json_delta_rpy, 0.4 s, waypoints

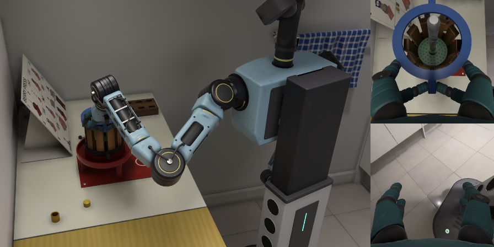R 43 -234 524, -51 -47 -72, -56 82 -13, 112, tips 19 -66 131, 19 66 131, -19 66 131, -19 -66 131. L 325 512 1036, 45 -12 -89, -25 -97 0, 110, tips 18 62 131, 19 -64 131, -19 -12 109, -19 12 109. Base. Camera -924 979 1857, 72 -46 -52, -52 -85 3

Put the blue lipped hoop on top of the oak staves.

{"right": {"position": {"x": 0.1, "y": -0.1, "z": 0.0}, "index": {"index_x": 0.0, "index_y": -0.1, "index_z": 0.0}, "ring": {"ring_x": 0.0, "ring_y": 0.1, "ring_z": 0.0}}, "left": {"position": {"x": -0.1, "y": -0.8, "z": -11.3}, "rotation": {"roll": -0.2, "pitch": -1.2, "yaw": -0.6}, "grip": 0.85, "thumb": {"thumb_x": 1.0, "thumb_y": -25.0, "thumb_z": 4.0}, "index": {"index_x": -1.0, "index_y": 37.0, "index_z": 4.0}, "middle": {"middle_x": -1.0, "middle_y": 13.0, "middle_z": -9.0}, "ring": {"ring_x": -1.0, "ring_y": -12.0, "ring_z": -8.0}}, "base": {"forward": 0.1, "left": -0.1, "turn_left": 0.0}}
